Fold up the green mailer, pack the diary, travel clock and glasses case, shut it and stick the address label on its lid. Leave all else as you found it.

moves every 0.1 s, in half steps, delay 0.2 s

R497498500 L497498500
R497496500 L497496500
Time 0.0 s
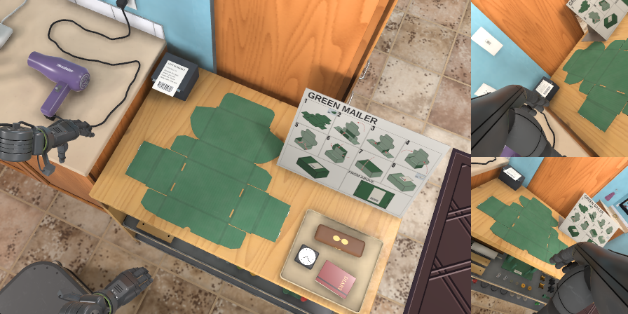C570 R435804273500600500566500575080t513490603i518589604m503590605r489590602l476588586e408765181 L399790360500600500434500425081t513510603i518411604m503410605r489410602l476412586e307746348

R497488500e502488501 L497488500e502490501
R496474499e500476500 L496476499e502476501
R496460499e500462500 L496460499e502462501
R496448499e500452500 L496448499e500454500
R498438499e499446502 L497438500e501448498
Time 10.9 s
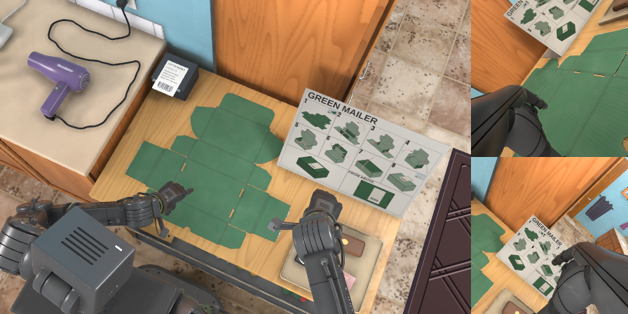C570 R542754307500600499542501591061t513489603i513589604m505536562r492534555l482533550e543715211 L461843338504599509429510431060t513511603i513412604m505463562r491466555l482467550e368819319

hold
R487544497500490500500 L498502496t500495501i500506501
R475590496499480502500 L496506492t500491500i500511495
R467626494500470503500 L497510490t500489495i500512491
R465634493500468503500 L497512490t500487489i500509488
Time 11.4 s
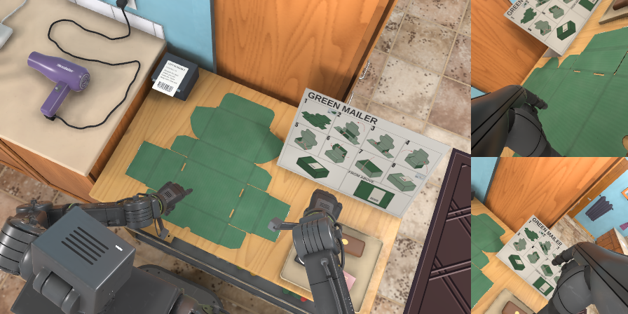C570 R542756307500600500541500591061t513489603i513589604m505536562r492534555l482533550e544715211 L461843338504599509429510430058t513509604i513414605m505463562r491466555l482467550e368819319

R462634493500468503500 L496512489t500488488i500504492
R462634493500468503500 L496510489t500491499i501507499m500500499r500500499l500500499
R461634495500468503500 L496510489t500500499i500501498m500500501r501500500
R462634493500468503500 L496510489t500498498i500501500m500500501r501500500
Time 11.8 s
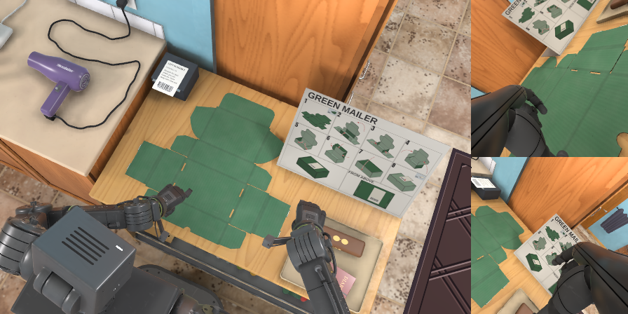C570 R537778306498600499524501597061t513489603i513589604m505536562r492534555l482533550e549726210 L461845336504599510429510430034t513493595i513429595m505463562r491466555l482467550e367820317

R462636493500468503500 L496510489t500489496i501510497m500500498r500500499l500500499
R465636493500468503500 L496510489t500502498i500499497m500500499r499500500l500500501
R465636493499468502500 L496510489t500501499i500498500l500500501
R464632497499470502500 L496512489t500505498i499495499m500500501r500500501
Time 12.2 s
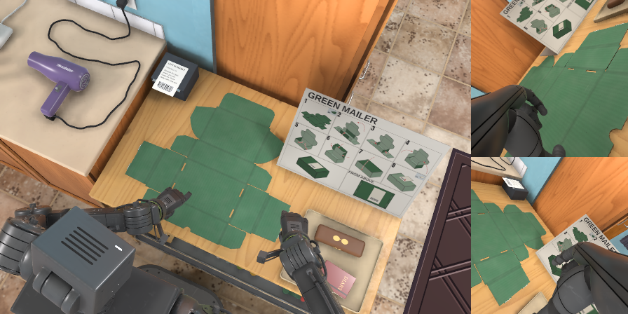C570 R531801305496600499506501600061t513489603i513589604m505536562r492534555l482533550e554736214 L460847334504599509429510430026t513487593i513434594m505463562r492466555l482467549e367820316

R460612525499470502500 L496510489
R455590556500470503500 L495510491
R451566588500470503500 L496510492
R444552609500470503500 L496512492
